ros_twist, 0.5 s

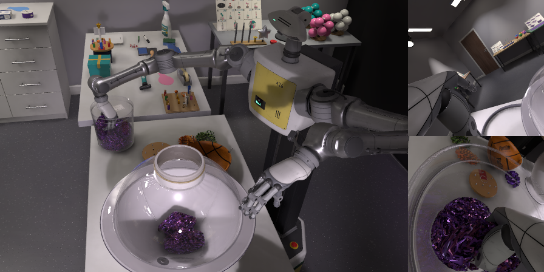R 596 -624 89, 22 -31 -93, -33 87 -37, 7, tips 16 35 134, 25 59 135, 7 57 134, -11 57 132. L 596 433 507, 38 0 -93, -93 0 -38, 104, tips 9 10 133, 25 -112 135, 6 -113 135, -11 -113 131. Base. Camera 1102 822 1204, -49 -62 -62, -81 59 5

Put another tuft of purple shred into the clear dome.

right_twist: {linear: {x: 0.003, y: -0.006, z: -0.002}, angular: {x: 0.00, y: 0.00, z: 0.00}}
right_gripper: {position: 0.000}
right_thumb: {thumb_x: -0.001, thumb_y: -0.009, thumb_z: 0.003}
right_index: {index_x: 0.000, index_y: 0.004, index_z: 0.003}
right_middle: {middle_x: 0.000, middle_y: 0.001, middle_z: 0.004}
right_ring: {ring_x: 0.000, ring_y: -0.004, ring_z: 0.000}
left_twist: {linear: {x: 0.000, y: 0.000, z: 0.000}, angular: {x: 0.00, y: 0.00, z: 0.00}}
left_gripper: {position: 0.104}
left_thumb: {thumb_x: 0.000, thumb_y: 0.000, thumb_z: 0.000}
left_index: {index_x: 0.000, index_y: 0.000, index_z: 0.000}
left_middle: {middle_x: 0.000, middle_y: 0.000, middle_z: 0.000}
left_ring: {ring_x: 0.000, ring_y: 0.000, ring_z: 0.000}
cmd_vel: {linear: {x: 0.000, y: 0.000}, angular: {z: 0.000}}
